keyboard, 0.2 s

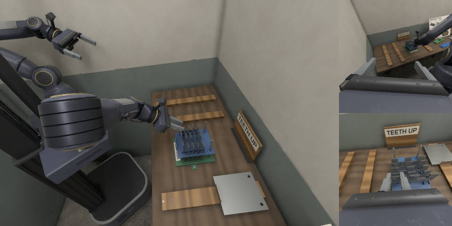R 3 526 449, 79 61 7, 9 0 -100, 24. L -412 267 723, 88 43 -20, -29 14 -95, 110. Base. Camera 1508, -6 70 71, 100 8 0

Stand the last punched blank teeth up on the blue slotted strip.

R> a1 f8 x24
